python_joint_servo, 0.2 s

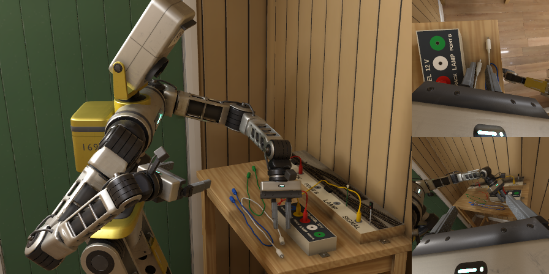R joints -40 30 77 141 -42 80 -37, 223 -280 280, 55 82 -18, 81 -57 -14, 110. L joints 74 9 -85 80 -98 62 -17, 461 -114 55, 4 -48 -88, -100 -9 1, 23. Torso joints 433. Base. Camera 393 -1588 872, -9 93 -35, 100 8 -3
right.servo_j([-0.700, 0.527, 1.337, 2.454, -0.735, 1.399, -0.646])
right.gripper.move(0.110)
left.servo_j([1.288, 0.157, -1.479, 1.388, -1.708, 1.086, -0.296])
left.gripper.move(0.023)
torso.move(0.433)
base.move(0.000, 0.000, 0.000)

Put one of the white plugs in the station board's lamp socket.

left.servo_j([1.277, 0.155, -1.489, 1.381, -1.723, 1.073, -0.300])
